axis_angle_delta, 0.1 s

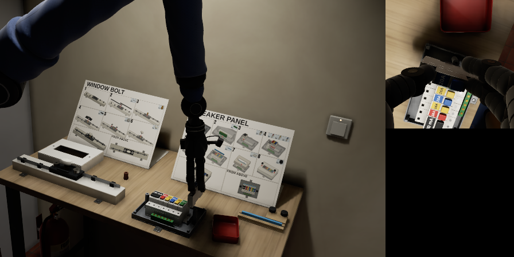R 133 -802 154, -6 -15 -99, -96 26 2, 35, tips 0 -30 177, 15 24 177, -15 32 178. Base. Camera -966 -581 829, 90 -15 -40, -12 -99 9

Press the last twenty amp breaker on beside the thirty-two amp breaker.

position: -0.8 1.2 -2.3; rotation: 0.84 0.03 -0.54 0.9; gripper: 2.0; thumb: 0.0 0.5 -0.1; index: 0.0 0.0 0.0; middle: 0.0 -0.7 -0.1
base: 0.0 0.0 0.0
